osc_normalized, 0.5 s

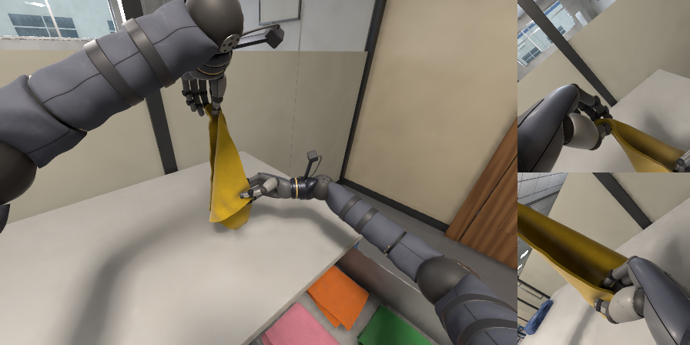R 600 -35 980, -45 89 -8, 89 45 0, 0, tips 16 39 124, 21 55 124, 4 50 125, -13 48 122, -27 50 109. L 632 20 1193, 32 3 -95, -90 -31 -31, 0, tips 17 -46 121, 23 -59 125, 4 -56 125, -13 -53 122, -28 -55 109. Base. Head -8 30. Camera 140 -13 1309, 86 -12 -50, -14 -99 0

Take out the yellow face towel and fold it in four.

[0.000, 0.000, 0.000, 0.000, 0.000, 0.000, 1.00, 0.017, 0.082, -0.049, -0.005, -0.045, -0.022, 0.004, -0.026, -0.014, 0.000, -0.007, 0.000, 0.000, -0.007, 0.000, 0.000, 0.000, 0.000, 0.000, 0.000, 0.000, 1.00, 0.000, 0.000, 0.000, 0.000, 0.000, 0.000, 0.000, 0.000, 0.000, 0.000, 0.000, 0.000, 0.000, 0.000, 0.000, 0.000, 0.000, 0.000, 0.000, 0.000]
